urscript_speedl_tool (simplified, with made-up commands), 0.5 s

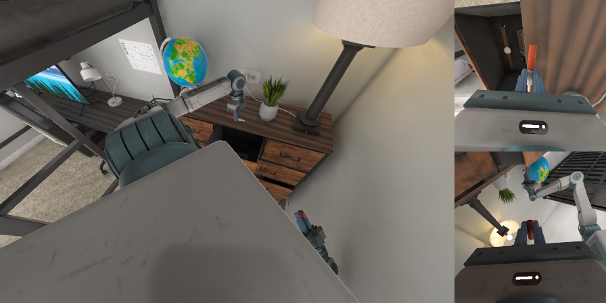R 292 650 139, -40 -41 82, -85 -16 -49, 12. L 53 576 623, 7 100 -5, 48 1 87, 12. Camera 1640, 0 82 57, 100 0 0

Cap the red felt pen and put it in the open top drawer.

right: speedl(in_tool([0.000, 0.000, 0.000, 0.00, 0.00, 0.00]), a=5)
right: rq_move(254)
left: speedl(in_tool([-0.192, -0.146, 0.018, 0.09, -0.52, 0.11]), a=5)
left: rq_move(255)
